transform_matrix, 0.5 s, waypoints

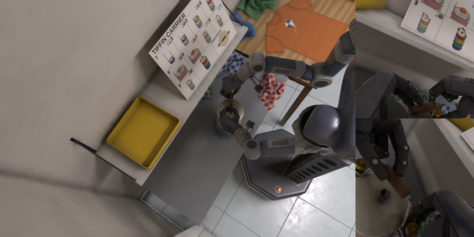R 436 53 257, 0 0 -100, 64 77 0, 18, tips 15 29 124, 24 62 125, 6 63 126, -10 40 66, -22 39 60. L 384 139 302, 30 -83 -47, -94 -34 0, 10, tips 16 -35 124, 25 -60 125, 5 -60 125, -10 -43 56, -22 -42 51. Base. Camera 207 579 1484, 29 -21 -93, -82 -55 -13
right matrix: -0.768 0.641 -0.004 0.436 0.641 0.768 0.001 0.053 0.004 -0.002 -1.000 0.257; gripper: 0.018; thumb: 0.015 0.029 0.124; index: 0.024 0.062 0.125; middle: 0.006 0.063 0.126; ring: -0.010 0.040 0.066; little: -0.022 0.039 0.060
left matrix: 0.161 -0.939 0.304 0.384 -0.439 -0.344 -0.830 0.139 0.884 0.000 -0.468 0.302; gripper: 0.010; thumb: 0.016 -0.035 0.124; index: 0.025 -0.060 0.125; middle: 0.005 -0.060 0.125; ring: -0.010 -0.043 0.056; little: -0.022 -0.042 0.051
base: 0.000 0.000 0.000

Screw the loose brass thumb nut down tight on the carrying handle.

right matrix: -0.768 0.641 -0.004 0.436 0.641 0.768 0.001 0.053 0.004 -0.002 -1.000 0.256; gripper: 0.001; thumb: 0.016 0.049 0.118; index: 0.023 0.051 0.122; middle: 0.005 0.050 0.121; ring: -0.010 0.040 0.062; little: -0.021 0.039 0.057
left matrix: 0.162 -0.939 0.304 0.384 -0.440 -0.344 -0.830 0.140 0.884 0.001 -0.468 0.302; gripper: 0.000; thumb: 0.017 -0.052 0.118; index: 0.022 -0.053 0.123; middle: 0.005 -0.047 0.119; ring: -0.010 -0.043 0.055; little: -0.021 -0.041 0.052
